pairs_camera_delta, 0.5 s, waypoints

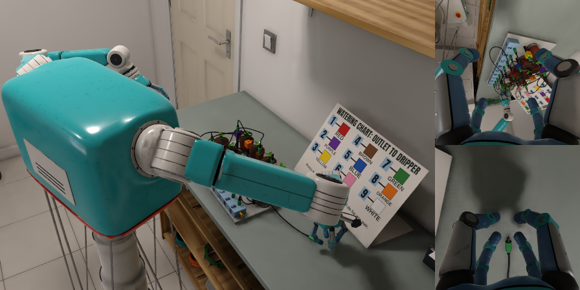R 340 290 1239, 15 86 48, -99 15 3, 32, tips 0 -23 123, 21 0 123, 0 23 123, -23 0 123. L -234 -142 1495, 52 77 36, 1 -43 90, 99, tips 0 56 123, 56 0 123, 0 -56 123, -56 0 124. Base. Camera 1003, 0 -81 -59

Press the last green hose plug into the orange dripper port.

R: position x=-6 y=-8 z=+1 rotation rx=-19.1 ry=+13.0 rz=-17.1 grip=+7 thumb thumb_x=+0 thumb_y=-4 thumb_z=+0 index index_x=+5 index_y=+0 index_z=+0 middle middle_x=+0 middle_y=+4 middle_z=+0 ring ring_x=-4 ring_y=+0 ring_z=+0 | L: position x=+0 y=+0 z=+0 grip=+1 thumb thumb_x=+0 thumb_y=+0 thumb_z=+0 index index_x=+0 index_y=+0 index_z=+0 middle middle_x=+0 middle_y=+0 middle_z=+0 ring ring_x=+0 ring_y=+0 ring_z=+0 | base forward=+0 left=+0 turn_left=+0.0
